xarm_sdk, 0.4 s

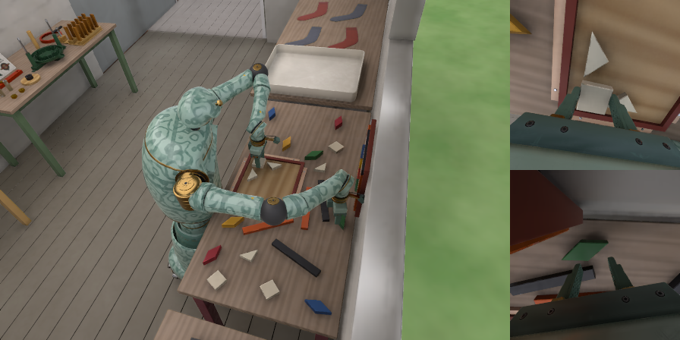R 645 -226 59, 0 -1 -100, -7 -100 1, 47. L 348 119 56, 0 0 -100, -33 -94 0, 53. Base. Camera 400 -1021 1242, -5 67 -74, 100 -3 -9
right.set_servo_cartesian([644.7, -225.7, 58.8, 179.4, 0.2, -3.9])
right.set_gripper_position(362)
left.set_servo_cartesian([348.1, 118.6, 56.2, -179.9, 0.2, -19.4])
left.set_gripper_position(412)
base.move(0.0, 0.0, 0.0)

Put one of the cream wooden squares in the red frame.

right.set_servo_cartesian([645.3, -225.8, 58.9, 179.4, 0.2, -3.8])
left.set_servo_cartesian([348.2, 118.2, 37.6, -180.5, -0.1, -19.4])
left.set_gripper_position(370)
base.move(-0.1, -0.2, 0.0)
